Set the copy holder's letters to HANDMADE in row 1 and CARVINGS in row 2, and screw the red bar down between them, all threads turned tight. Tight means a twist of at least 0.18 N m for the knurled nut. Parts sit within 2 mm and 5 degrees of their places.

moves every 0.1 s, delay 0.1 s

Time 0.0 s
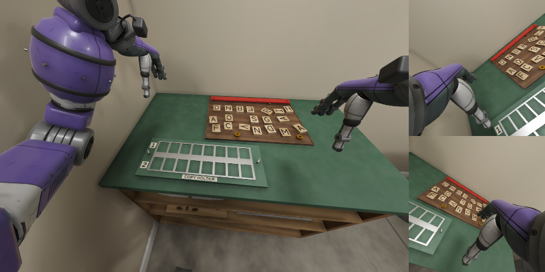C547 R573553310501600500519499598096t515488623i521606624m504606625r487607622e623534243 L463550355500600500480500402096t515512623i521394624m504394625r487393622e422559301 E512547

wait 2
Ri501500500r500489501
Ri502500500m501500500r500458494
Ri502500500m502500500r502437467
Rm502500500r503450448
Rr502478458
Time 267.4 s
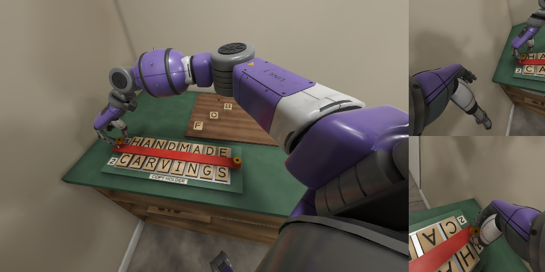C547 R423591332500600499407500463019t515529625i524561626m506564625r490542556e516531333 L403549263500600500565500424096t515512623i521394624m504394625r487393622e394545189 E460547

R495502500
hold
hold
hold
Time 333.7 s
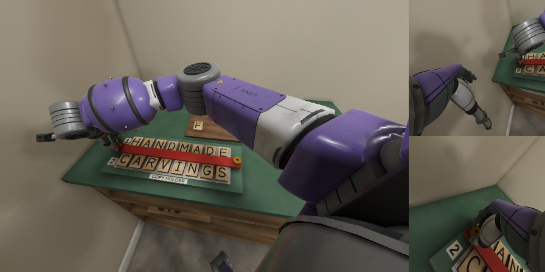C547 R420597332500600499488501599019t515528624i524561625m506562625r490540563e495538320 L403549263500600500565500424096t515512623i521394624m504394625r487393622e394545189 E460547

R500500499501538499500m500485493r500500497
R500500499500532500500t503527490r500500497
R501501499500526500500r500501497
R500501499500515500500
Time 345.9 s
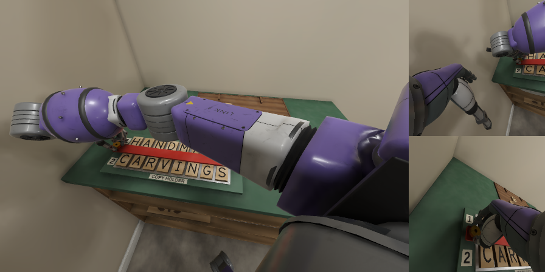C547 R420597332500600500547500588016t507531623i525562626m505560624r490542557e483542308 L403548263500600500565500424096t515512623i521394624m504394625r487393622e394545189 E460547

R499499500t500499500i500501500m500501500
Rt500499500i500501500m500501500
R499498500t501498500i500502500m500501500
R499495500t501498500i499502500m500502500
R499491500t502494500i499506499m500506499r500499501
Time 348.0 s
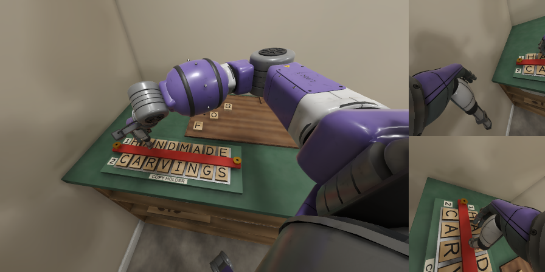C547 R452589328500600500421500561036t515521624i524573625m506573625r490540566e541534337 L403549263500600500565500424096t515512623i521394624m504394625r487393622e394545189 E460547

R527500497500466500500
R526499497500466500500
R526500497499467500500
R527500497499467500500
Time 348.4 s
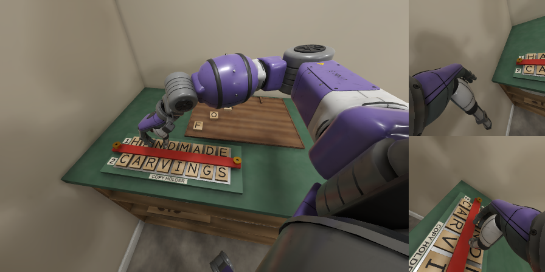C547 R464588326500600501401500517036t515521624i524573625m506573625r490540566e559532336 L403548263500600500565500424096t515512623i521394624m504394625r487393622e394545189 E460547

R526500497500467500500
R526500496500466500500
R526500496499466500500e510498496
R526500496499466499500
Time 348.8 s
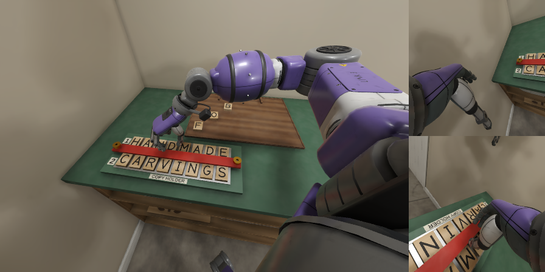C547 R475588324499600500405500468036t515521624i524573625m506573625r490540566e570531333 L403548263500600500565500424096t515512623i521394624m504394625r487393622e394545189 E460547

R526500497500466499500
R527501496500466499500
R527500496500466500500
R528500496499465499500
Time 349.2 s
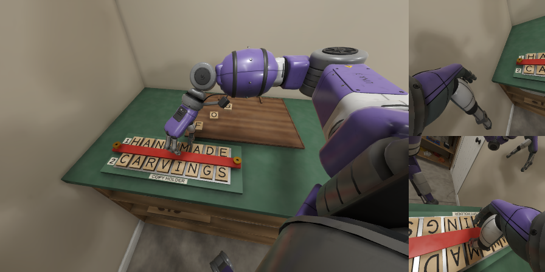C547 R486589323499600500431500428036t515521624i524573625m506573625r490540566e573532332 L403549263500600500565500424096t515512623i521394624m504394625r487393622e394545189 E460547

R527500496500466499500
R526501496500467499500e495500502
R526501496500466499500e493497503
R527500496500466499500
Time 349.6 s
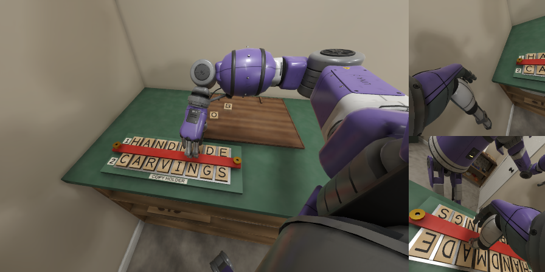C547 R497589321499600500473500404036t515521624i524573625m506573625r490540566e572532332 L403549263500600500565500424096t515512623i521394624m504394625r487393622e394545189 E460547

R527500496500466499500
R527500497500466499500
R527500497501466499500
R526500496501466499500
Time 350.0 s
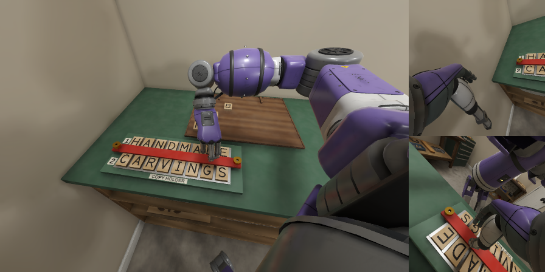C547 R509588320499600499522500403036t515521624i524573625m506573625r490540566e571532332 L403548263500600500565500424096t515512623i521394624m504394625r487393622e394544189 E460547

R526500496501466499500e500496500
R527501496500466499500
R528501497500467499500
R527502496500468499500
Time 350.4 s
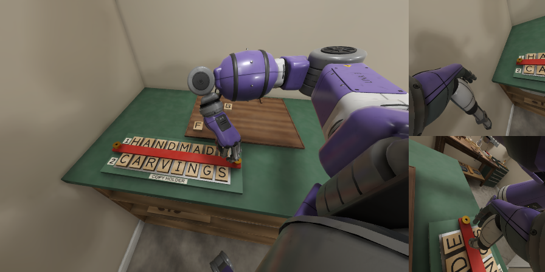C547 R520589318499600500566500425036t515521624i524573625m506573625r490540566e572531332 L403549263500600500565500424096t515512623i521394624m504394625r487393622e394545189 E460547

R524503497501470499500
R519505497500475500500
R513506498500483500500
R507504499500491499500
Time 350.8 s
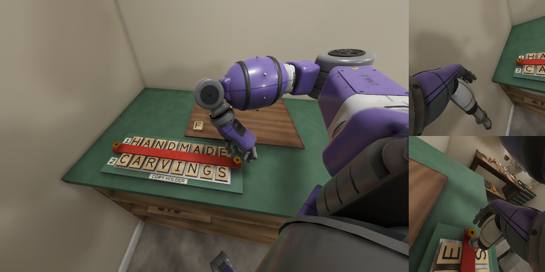C547 R530590317499600500590500457036t515521624i524573625m506573625r490540566e576532330 L403549263500600500565500424096t515512623i521394624m504394625r487393622e394545189 E460547

R503502500
hold
hold
hold
hold
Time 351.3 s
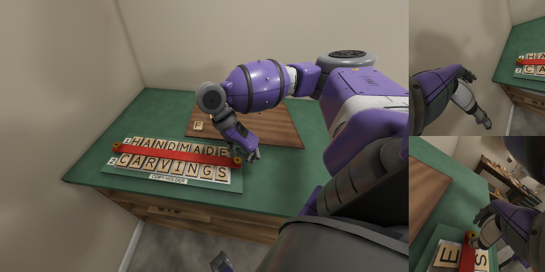C547 R531591317500600500592500461036t515521624i524573625m506573625r490540566e577533330 L403549263500600500565500424096t515512623i521394624m504394625r487393622e394545189 E460547

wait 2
R499502499
R499505499t501507499i499496499m500496499r500500499
R499510498t500501500i500498500m500498500r500500501
R498513497t500505500i499497500m500497500r499500500
R498512498t501514497i499493499m500493498r500500498
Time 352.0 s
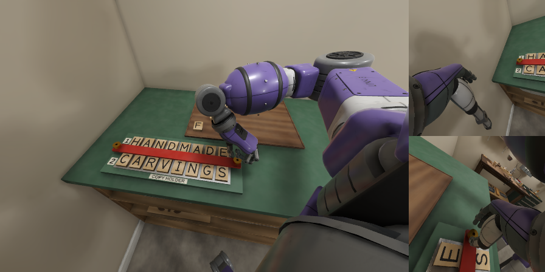C547 R530594316500600500592500461031t515525624i524570625m506570625r490540566e575534330 L403549263500600500565500424096t515512623i521394624m504394625r487393622e394545189 E460547

R499507499t500501500i500499500m500499500r500500499
R500504499t500496501r500500501
Rt499494501i501503501
Rr500500501
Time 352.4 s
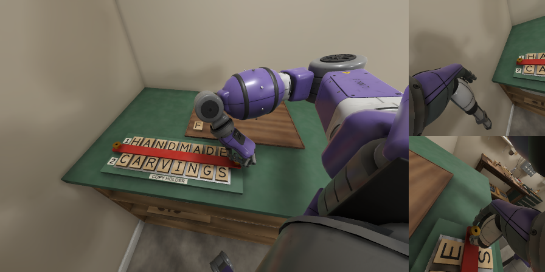C547 R530597316500600500592500461027t515526624i523568625m506568625r490540565e575535330 L403549263500600500565500424096t515512623i521394624m504394625r487393622e394545189 E460547

Rt500499500
Rt500504500i500497500m500498500
R500499500500501500500t500506500i500494500m500496500
R500500500500505500500m500496500
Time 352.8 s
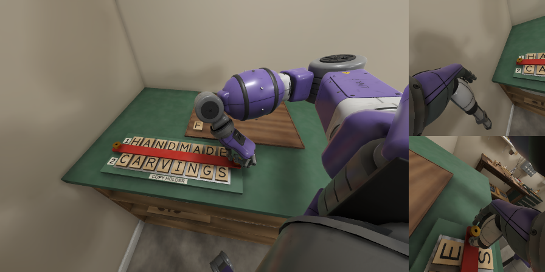C547 R530597316500600500592500461028t515525624i524568626m506568625r490540566e575535330 L403549263500600500565500424096t515512623i521394624m504394625r487393622e394545189 E460547

R500500500500514500500t500499500i500494500m500496500
R500500500500524500500t500499500i500499500m500496501
R500500500500532500500t500502500i499498500m500501500e515496493
R500500500500537500500t501513497i499494498m500496498r500500499
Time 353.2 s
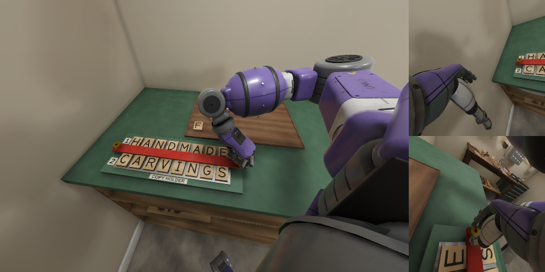C547 R530597316501600500575499434023t515526625i524564626m506564626r490540566e579534329 L403549263500600500565500424096t515512623i521394624m504394625r487393622e394545189 E460547

R499500500500539500500t502521494i498489497m499492496r500500497
R500500500500538500500t502517495i498490497m500493497
R500500500500539501500t504518495i498489497r500500497
R500499500500540500500t504519494i498488496m500494497r500500497
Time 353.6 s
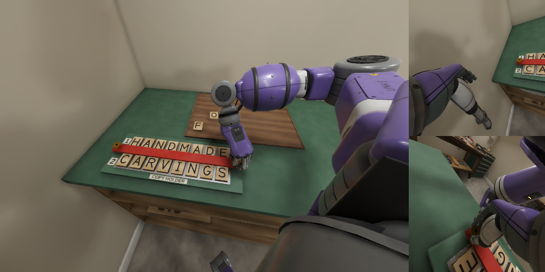C547 R530597316501600500534500406019t513529624i524563626m506563624r490540563e585534325 L403549263500600500565500424096t515512623i521394624m504394625r487393622e394545189 E460547

R500499500500540500500t505522493i498487495m499492497
R500500500500538500500t505520493i498488495m499493497r500500497
R500499500501539500500t505519494i498489496m500494498
R501499500500539500500t505520494i497488496r500501497
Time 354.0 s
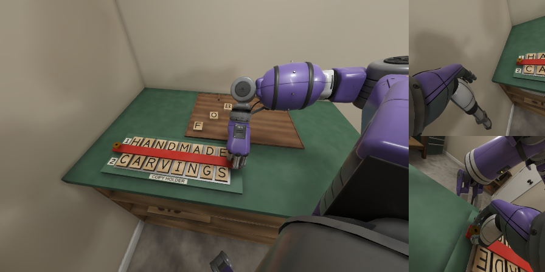C547 R530597316501600500470500405018t514529624i525563625m506562624r490540559e598530315 L403549263500600500565500424096t515512623i521394624m504394625r487393622e394545189 E460547

R501499500500539501500t505523492i497486495m500492497e527494471
R501499500500540500500t505525491i497485495m500491496r500501498
R500499500500539500500t506526490i497484494m499490495r500501498e524496468
R500500500500539500500
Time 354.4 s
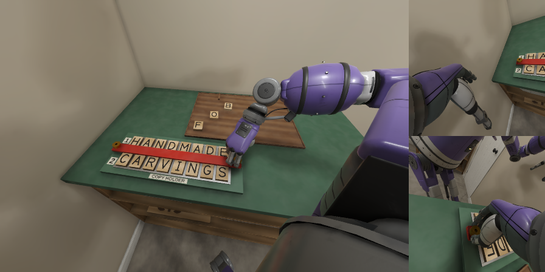C547 R530596316501600500427500431018t512530624i524563625m506563625r490541557e606527305 L403548263500600500565500424096t515512623i521394624m504394625r487393622e394544190 E460547

R500500500501534500500r500501499
R500499500500526500500
R500499500500514501500
Rt510526490r500501500
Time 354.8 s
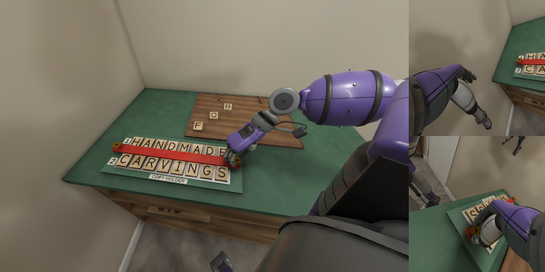C547 R530597316500600499405500469017t511530624i524563625m505563624r490543556e613526295 L403549263500600500565500424096t515512623i521394624m504394625r487393622e394545189 E460547

R499499500500501500500
hold
hold
R500499500500498500500t509520493i498488496m500492497
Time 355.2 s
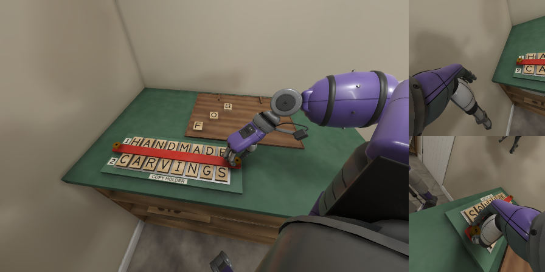C547 R530597316500600500405500470017t511530624i524562625m505563624r490543556e613525294 L403549263500600500565500424096t515512623i521394624m504394625r487393622e394545189 E460547

R500499500500495500500t503507498i499496499m500497499
R500499500500484500500t500499500i500501500m500501500
R500499500501472500500t500499500i500501500
R499500500500461500500t499499500i500501500m500502500
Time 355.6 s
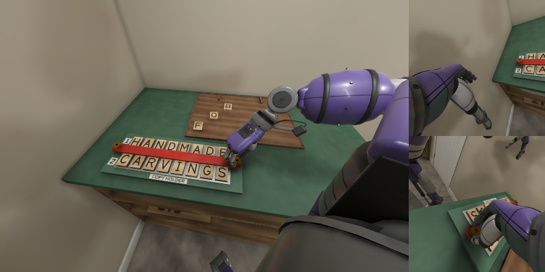C547 R530597316500600500411500455021t511528624i524564626m505564624r490543556e612526296 L403549263500600500565500424096t515512623i521394624m504394625r487393622e394545189 E460547

R499500500500454500500t499498500i500501500m500503500
R500500500500452500500t499497500i500503500m500504500
R500500500500451500500m500502500
R500500500500450499500t501498500r500499502
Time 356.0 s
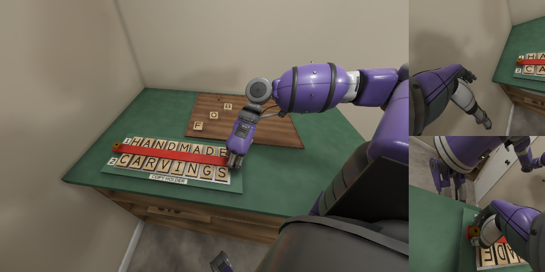C547 R530597316499600500457500410027t510525624i524567626m505567624r490543556e603529310 L403549263500600500565500424096t515512623i521394624m504394625r487393622e394545189 E460547

R500501500500453499500t503499500r500499505
R500501500500460500500m501501501r500499505
R500500500500469500500t503500501r500499505
R500500500500483499500r500499505
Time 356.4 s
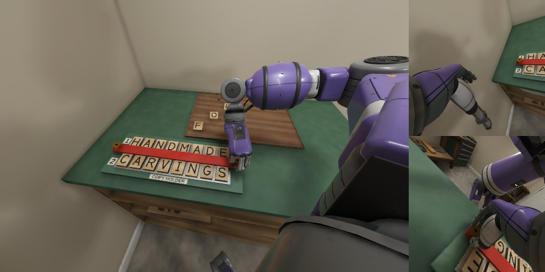C547 R530597316499600499520500402029t513524624i524568626m506568625r490542561e590533321 L403549263500600500565500424096t515512623i521394624m504394625r487393622e394545189 E460547

Rr500499504
Rt501501500r500499503
R500500500501500500500
hold
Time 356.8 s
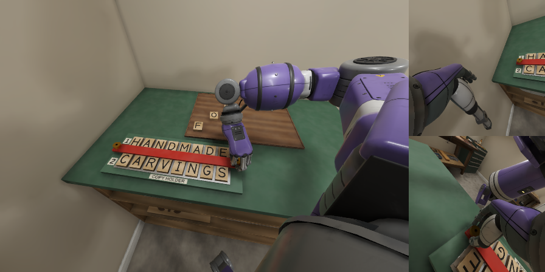C547 R530597316500600500530500404029t515525625i524568626m506569625r490540566e587534324 L403549263500600500565500424096t515512623i521394624m504394625r487393622e394545189 E460547

hold
R500500500500502500500t500504500i500496500m500497500
R500500500500505500500t500506500i500494500m500495500
R500500500500514500500t500506500i499494500m500495500
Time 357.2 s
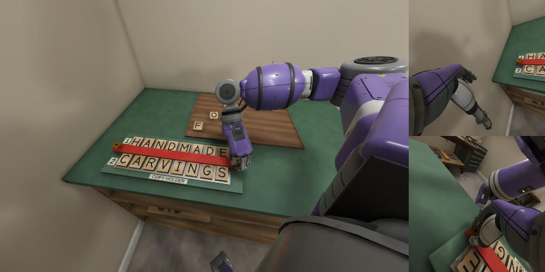C547 R530597316500600500528500404025t515527625i524566626m506567625r490540566e587534324 L403549263500600500565500424096t515512623i521394624m504394625r487393622e394545189 E460547

R500500500500524500500t500501500i499498500m500495500
R500500500500532500500t501507498i499496499m500497499
R500500500500537500500t503518495i499491497m500493497r500500498
R500500500500539501500t504528490i498486495m499488494r500500497
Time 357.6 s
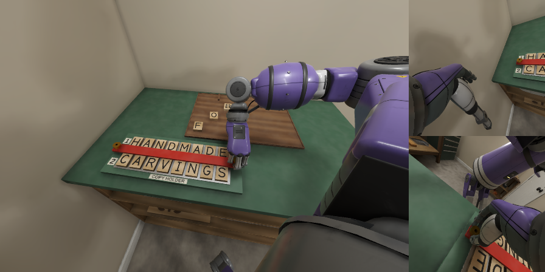C547 R530597316501600500491500400021t514528625i524564626m506564626r490540566e593532319 L403549263500600500565500424096t515512623i521394624m504394625r487393622e394545189 E460547

R500500500500540501500t505530488i497484494m499487494e525492473
R501499500500540500500t507529489r500500497e526495471 Le500502502
R500499500500539500500t510528489i497484494r500500497
R500499500500539501500t513528490i497485495m500487495
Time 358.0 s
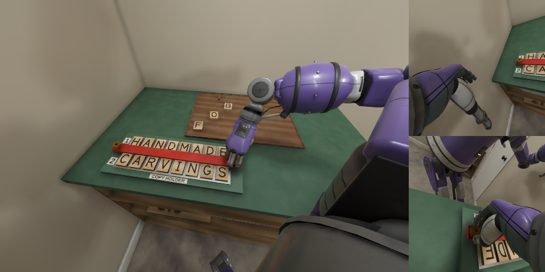C547 R530597316501600500438500422016t508532623i524562625m506563625r490540562e604529309 L403548263500600500565500424096t515512623i521394624m504394625r487393622e394545190 E460547

R501499500500537500500t514527490r500500497
R501499499500528500500
R501499499500516500500t517526490i496483494r500501497
R500500500500498500500t519526490
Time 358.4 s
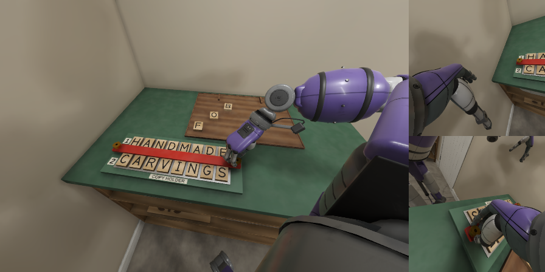C547 R530597316500600500410500457014t505533623i526563626m506561624r490541559e611526298 L403549263500600500565500424096t515512623i521394624m504394625r487393622e394545190 E460547

hold
Rt518526489i495481493m500493497r500501499
Rm500496498
hold
R500500499500500500500
